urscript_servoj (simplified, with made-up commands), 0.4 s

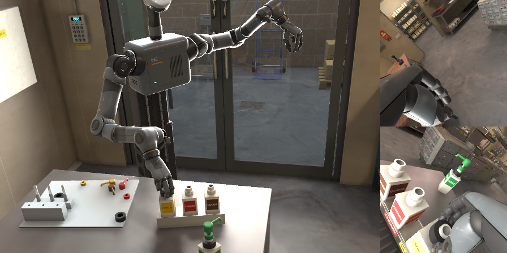R joints 7 33 -11 104 17 -69 30, 583 -330 1028, 0 2 -100, 99 -16 0, 36, tips 16 20 123, 26 73 125, 6 72 124, -13 42 57. L joints -25 81 54 118 74 -91 37, 426 538 1379, 0 0 -100, -90 -44 0, 5, tips 17 -36 124, 24 -57 125, 6 -57 125, -13 -40 67. Torso joints 856. Base. Camera 1710 -928 1906, -76 49 -43, 57 82 -7
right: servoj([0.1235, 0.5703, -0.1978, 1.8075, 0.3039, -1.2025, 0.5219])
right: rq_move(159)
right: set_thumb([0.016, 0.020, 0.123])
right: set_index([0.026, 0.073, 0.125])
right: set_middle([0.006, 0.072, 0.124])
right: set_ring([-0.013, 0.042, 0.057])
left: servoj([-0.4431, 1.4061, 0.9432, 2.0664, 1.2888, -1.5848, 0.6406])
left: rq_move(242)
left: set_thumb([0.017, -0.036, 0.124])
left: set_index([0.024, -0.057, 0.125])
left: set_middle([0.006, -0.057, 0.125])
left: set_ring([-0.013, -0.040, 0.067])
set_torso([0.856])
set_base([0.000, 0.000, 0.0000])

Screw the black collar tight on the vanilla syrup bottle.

right: servoj([0.2700, 0.2986, -0.2245, 1.6071, -0.2625, -1.5903, 1.2388])
right: rq_move(197)
right: set_thumb([0.019, 0.046, 0.116])
right: set_index([0.025, 0.059, 0.121])
right: set_middle([0.006, 0.060, 0.120])
right: set_ring([-0.013, 0.043, 0.056])
left: servoj([-0.4426, 1.4081, 0.9417, 2.0660, 1.2891, -1.5838, 0.6420])
left: set_middle([0.006, -0.058, 0.125])
left: set_ring([-0.013, -0.041, 0.067])
set_base([0.000, 0.000, 0.0006])
